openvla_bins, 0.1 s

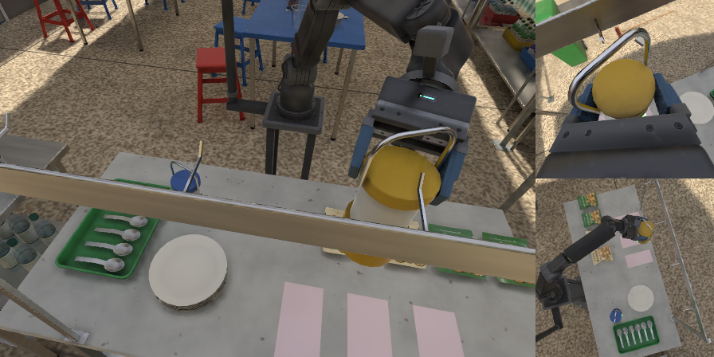R 142 -2 341, -39 89 -22, -91 -33 26, 79. Camera 1507, 3 -68 -73

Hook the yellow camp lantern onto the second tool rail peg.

127 132 123 128 128 128 179
